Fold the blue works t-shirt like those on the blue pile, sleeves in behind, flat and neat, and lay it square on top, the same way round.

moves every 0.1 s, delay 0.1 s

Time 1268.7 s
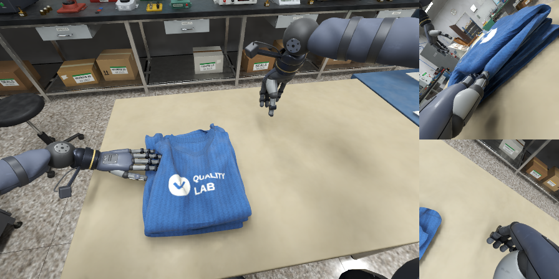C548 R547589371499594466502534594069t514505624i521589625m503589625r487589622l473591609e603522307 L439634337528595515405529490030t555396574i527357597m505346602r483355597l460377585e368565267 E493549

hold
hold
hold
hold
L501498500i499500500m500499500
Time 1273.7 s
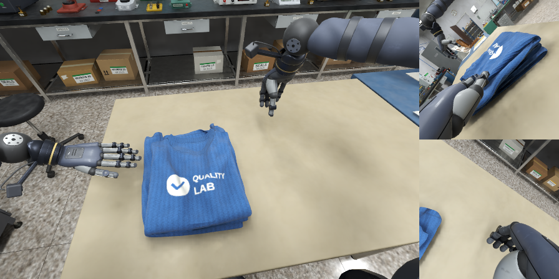C548 R547589371499594466502534594069t514505624i521589625m503589625r487589622l473591609e603522307 L425619331527595515405529490030t555396574i527356597m505346602r483355597l460377585e362557255 E493549

L516499497
L516499497
L517500497
L518500497
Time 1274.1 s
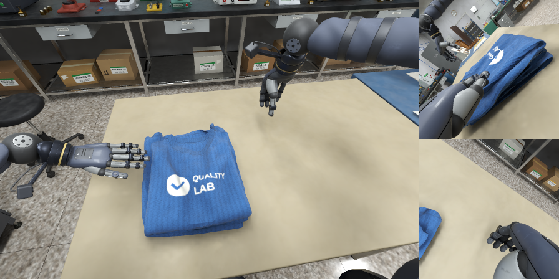C548 R547589371499594466502534594069t514505624i521589625m503589625r487589622l473591609e603522307 L432618330527595515405529490030t555396574i527356597m505346602r483355597l460377585e362557256 E493549

L519500496
L518501496
L517501497
L517501497
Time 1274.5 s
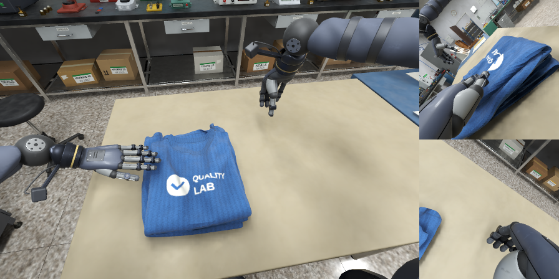C548 R547589371499594466502534594069t514505624i521589625m503589625r487589622l473591609e603522307 L440618328527595515405529490030t555396574i527356597m505346602r483355597l460377585e363557258 E493549

L517501497
L517501497e502498508
L515501498
L515501499
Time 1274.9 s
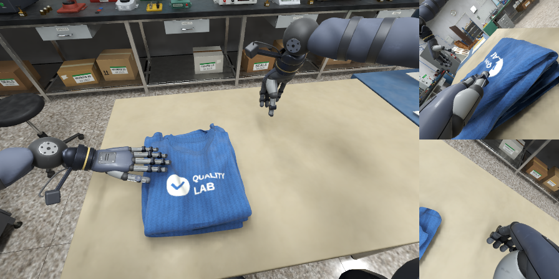C548 R547589371499594466502534594069t514505624i521589625m503589625r487589622l473591609e603522307 L447619327527595515405529490030t555396574i527356597m505346602r483355597l460377585e364558261 E493549

L513503499
L512504499
L511505500
L509507500
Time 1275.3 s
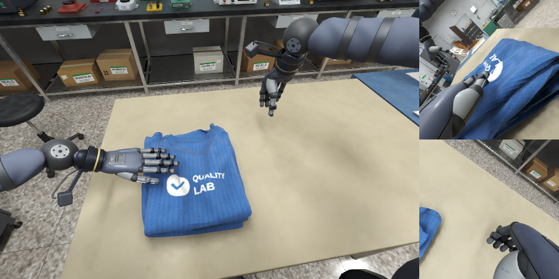C548 R547589371499594466502534594069t514505624i521589625m503589625r487589622l473591609e603522307 L453620327527595515405529490030t555396574i527356597m505346602r483355597l460377585e365558264 E493549

L508508500
L507508500
L504509500
L500509500
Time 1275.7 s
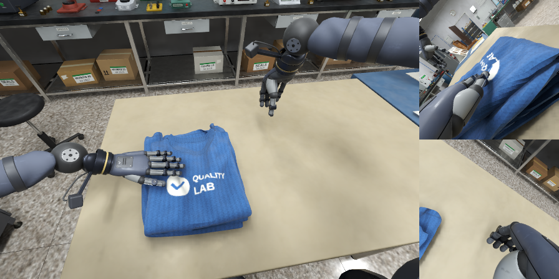C548 R547589371499594466502534594069t514505624i521589625m503589625r487589622l473591609e603522307 L456624327527595515405529490030t555396574i527356597m505346602r483355597l460377585e367560267 E493549

L498506500
L497504500
L496503499
L494501498
